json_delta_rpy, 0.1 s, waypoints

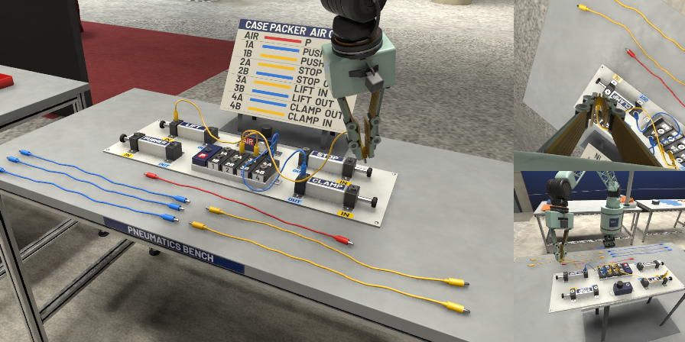R 975 -613 170, 29 -14 -95, -42 87 -26, 12. Camera 128 -725 567, 80 34 -49, 41 -91 3

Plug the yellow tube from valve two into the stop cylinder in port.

{"arm": {"position": {"x": 22.4, "y": 22.7, "z": 0.6}, "rotation": {"roll": 10.9, "pitch": -12.2, "yaw": -9.9}, "grip": 0.00}}
